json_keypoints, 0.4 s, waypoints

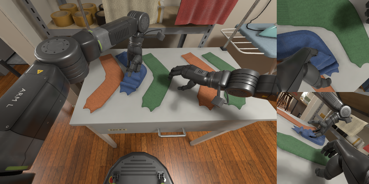R 472 -173 864, 29 35 -89, 58 68 45, 47, tips 15 16 125, 21 78 125, 4 78 125, -12 78 122, -28 80 110. L 513 29 869, -78 32 -53, -50 19 85, 63, tips 15 -10 124, 21 -89 125, 4 -87 124, -12 -92 121, -27 -85 110. Base. Head 0 46. Camera 151 -2 1252, 57 0 -82, 0 -100 0
{"right": {"points": [437.0, -214.8, 970.9, 452.8, -196.1, 848.7, 491.8, -150.3, 879.4], "thumb": [14.7, 15.8, 124.5], "index": [20.9, 78.1, 124.9], "middle": [3.6, 78.3, 125.3], "ring": [-12.3, 78.4, 121.5], "little": [-28.1, 80.1, 109.7]}, "left": {"points": [606.7, -10.1, 932.7, 492.2, 36.6, 903.8, 533.6, 20.9, 833.6], "thumb": [14.9, -10.2, 124.3], "index": [20.7, -89.4, 124.6], "middle": [4.5, -86.9, 124.5], "ring": [-12.4, -91.7, 121.0], "little": [-27.3, -85.4, 109.5]}, "base": [0.0, 0.0, 0.000], "head": [-0.001, 0.797]}

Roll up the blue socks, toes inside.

{"right": {"points": [438.4, -214.8, 970.4, 454.1, -196.1, 848.2, 493.1, -150.4, 878.8], "thumb": [14.6, 15.5, 124.3], "index": [20.8, 78.9, 125.4], "middle": [3.6, 78.4, 125.3], "ring": [-12.2, 77.9, 121.5], "little": [-28.0, 80.2, 109.7]}, "left": {"points": [607.4, -9.0, 926.7, 490.3, 38.4, 904.0, 534.0, 21.4, 825.8], "thumb": [14.8, -10.9, 124.3], "index": [21.6, -88.2, 125.9], "middle": [3.7, -104.2, 125.6], "ring": [-12.5, -84.7, 121.6], "little": [-27.3, -85.5, 109.6]}, "base": [0.1, 0.0, 0.000]}
